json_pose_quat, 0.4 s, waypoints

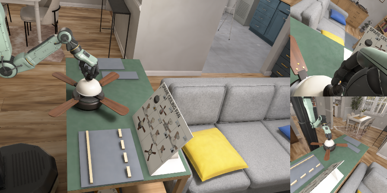R 499 -79 211, 0 0 -100, 90 -44 0, 17, tips 19 37 148, 31 74 149, 8 73 149, -13 49 72. Base. Camera 172 -1248 1014, 43 68 -60, 89 -42 16
{"arm": {"position": [0.499, -0.079, 0.211], "rotation": [0.002, -0.849, -0.529, 0.000], "gripper": 0.017, "thumb": [0.019, 0.037, 0.148], "index": [0.031, 0.074, 0.149], "middle": [0.008, 0.073, 0.149], "ring": [-0.013, 0.049, 0.072]}, "base": [0.000, 0.000, 0.000]}

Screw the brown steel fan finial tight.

{"arm": {"position": [0.500, -0.079, 0.212], "rotation": [0.000, -0.970, -0.242, 0.001], "gripper": 0.002, "thumb": [0.021, 0.052, 0.144], "index": [0.030, 0.067, 0.147], "middle": [0.007, 0.065, 0.146], "ring": [-0.013, 0.050, 0.069]}}
